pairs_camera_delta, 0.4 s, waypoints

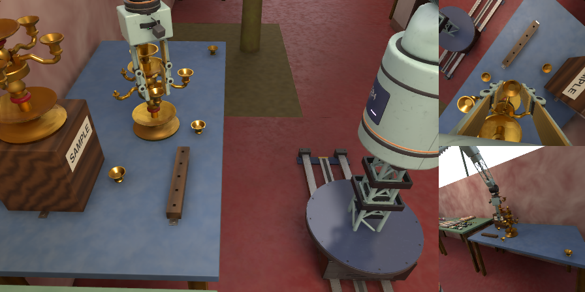R -190 -172 1009, 1 74 67, -88 32 -35, 50. Base. Camera 784, 0 -74 -67

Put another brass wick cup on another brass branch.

position x=+0 y=+0 z=+0 rotation rx=+0.0 ry=+0.0 rz=+0.0 grip=+18 | base forward=+0 left=+0 turn_left=+0.0
